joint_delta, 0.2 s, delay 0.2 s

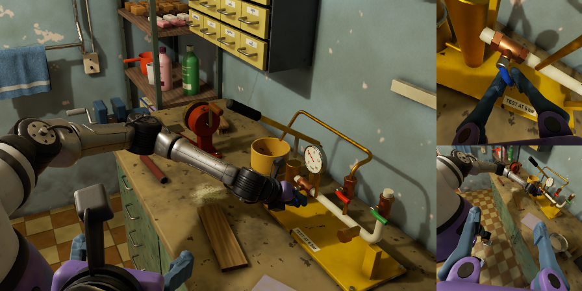R joints 73 34 -33 106 -59 82 -14, 399 -73 1310, -17 88 -44, 98 12 -15, 100. L joints 47 64 -60 87 -164 59 123, 608 574 945, 63 54 -55, 77 -34 55, 6. Torso joints 292. Camera 549 -385 1634, -15 86 -48, 98 18 0

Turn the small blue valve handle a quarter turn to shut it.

R499501501505500498502500 L564501396493503553390494 T501
